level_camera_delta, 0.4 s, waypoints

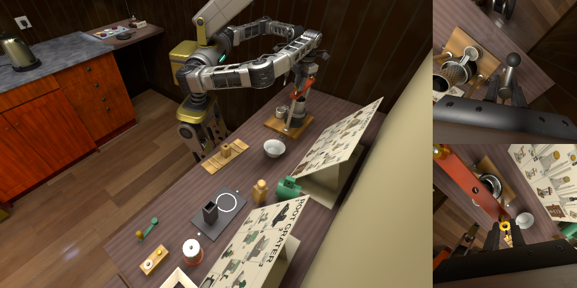R 356 548 882, 0 100 0, 39 0 -92, 22. L 375 615 1142, 0 100 0, 22 0 98, 23. Base. Camera 846, -3 72 70, 100 4 0

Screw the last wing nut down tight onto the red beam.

R501507511499499500492 L500499500500499500490 B500500500
